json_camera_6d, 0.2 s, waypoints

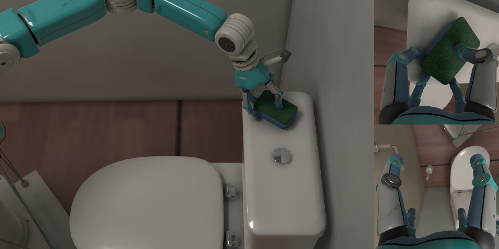R -396 218 912, 6 52 85, 78 -56 28, 126, tips 0 -73 123, 72 0 123, 0 72 123, -72 0 123. L 186 -56 1311, 38 67 64, 72 22 -66, 57, tips 0 46 123, 34 0 124, 0 -25 123, -35 0 124. Camera 1125, -6 -52 -85
{"right": {"position": [-0.396, 0.218, 0.912], "rotation": [-0.623, -0.649, 0.438, 0.780, -0.558, 0.282], "gripper": 0.126, "thumb": [0.000, -0.073, 0.123], "index": [0.072, 0.000, 0.123], "middle": [0.000, 0.072, 0.123], "ring": [-0.072, 0.000, 0.123]}, "left": {"position": [0.186, -0.056, 1.311], "rotation": [0.582, -0.712, 0.394, 0.718, 0.221, -0.660], "gripper": 0.057, "thumb": [0.000, 0.046, 0.123], "index": [0.034, 0.000, 0.124], "middle": [0.000, -0.025, 0.123], "ring": [-0.035, 0.000, 0.124]}}

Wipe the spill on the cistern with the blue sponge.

{"right": {"position": [-0.396, 0.217, 0.912], "rotation": [-0.623, -0.648, 0.438, 0.780, -0.558, 0.282], "gripper": 0.126, "thumb": [0.000, -0.073, 0.123], "index": [0.072, 0.000, 0.123], "middle": [0.000, 0.072, 0.123], "ring": [-0.072, 0.000, 0.123]}, "left": {"position": [0.181, -0.049, 1.311], "rotation": [0.581, -0.712, 0.395, 0.720, 0.223, -0.657], "gripper": 0.057, "thumb": [0.000, 0.045, 0.123], "index": [0.029, 0.000, 0.123], "middle": [0.000, -0.025, 0.123], "ring": [-0.029, 0.000, 0.123]}}
